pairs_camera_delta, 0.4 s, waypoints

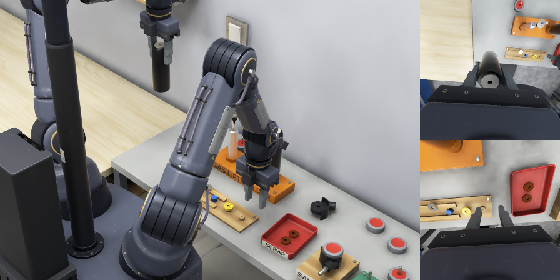R 121 159 1784, -1 81 58, 72 41 -57, 39. L -136 -232 1852, -1 81 58, 71 42 -57, 50. Base. Camera 1240, 1 -81 -58

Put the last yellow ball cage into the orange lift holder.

R: position x=-69 y=-18 z=+32 rotation rx=+0.0 ry=-0.1 rz=+0.1 | L: position x=-1 y=-1 z=+0 grip=-10 | base forward=+0 left=+0 turn_left=+0.0
